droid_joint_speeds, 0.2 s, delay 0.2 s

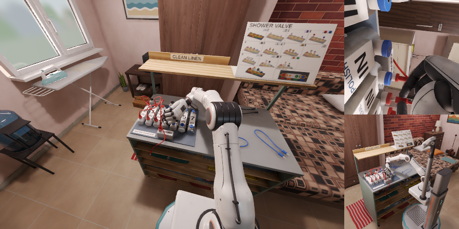R joints -14 49 69 7 132 117, 558 368 960, -8 85 -52, -100 -4 8, 0, tips 22 52 155, 26 79 156, 9 64 89, -14 61 80, -31 59 72. Torso joints 470. Base. Head 14 43. Camera 22 177 1541, 71 17 -69, 23 -97 0

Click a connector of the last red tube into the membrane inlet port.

[0.00, 0.01, -0.01, 0.00, 0.00, 0.00, 1.00, 0.000, 0.000, 0.000, 0.000, 0.005, 0.001, 0.000, 0.000, 0.000, 0.000, 0.000, 0.000, 0.000, 0.000, 0.000, 0.000, 0.000, 0.000, 0.00, 0.00, 0.00]
